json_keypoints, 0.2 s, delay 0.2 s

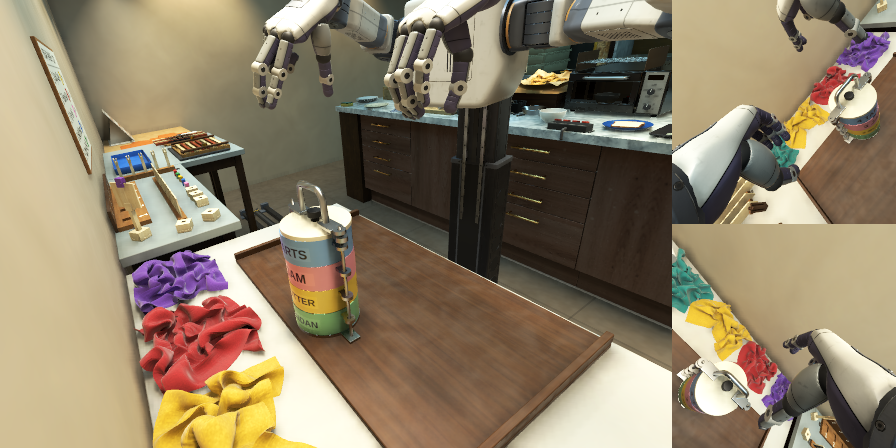R 679 101 437, 3 -21 -98, 100 3 3, 96, tips 15 -11 123, 24 105 124, 6 105 126, -10 39 73, -21 38 71. L 639 302 421, 4 -1 -100, -86 51 -3, 36, tips 15 -21 124, 22 -72 125, 4 -72 125, -12 -73 122, -28 -74 110. Base. Camera 1019 556 488, -58 -69 -43, -73 68 -10
{"right": {"points": [675.4, 127.0, 554.5, 621.3, 99.8, 435.7, 737.2, 103.1, 438.9], "thumb": [15.4, -11.4, 123.3], "index": [23.7, 105.3, 124.5], "middle": [6.3, 104.8, 125.8], "ring": [-9.9, 39.3, 72.7], "little": [-21.5, 38.4, 70.6]}, "left": {"points": [634.9, 302.6, 540.5, 614.8, 316.0, 419.6, 663.4, 287.4, 421.5], "thumb": [14.6, -20.7, 124.3], "index": [21.6, -72.0, 125.0], "middle": [4.3, -72.3, 125.2], "ring": [-12.3, -73.4, 122.0], "little": [-27.6, -74.4, 109.7]}, "base": [0.0, 0.0, 0.000]}

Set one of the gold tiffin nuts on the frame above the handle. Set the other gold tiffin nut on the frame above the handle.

{"right": {"points": [669.6, 120.3, 547.6, 621.5, 94.4, 429.2, 723.6, 96.4, 431.3], "thumb": [15.4, 4.1, 124.1], "index": [23.7, 93.3, 125.5], "middle": [6.4, 94.0, 125.6], "ring": [-9.7, 39.9, 65.7], "little": [-21.4, 39.4, 59.9]}, "left": {"points": [635.0, 302.6, 540.6, 614.8, 316.1, 419.7, 663.6, 287.3, 421.7], "thumb": [14.8, -20.2, 124.3], "index": [21.5, -72.0, 125.0], "middle": [4.4, -72.4, 125.2], "ring": [-12.2, -72.7, 121.9], "little": [-27.8, -73.9, 109.6]}}
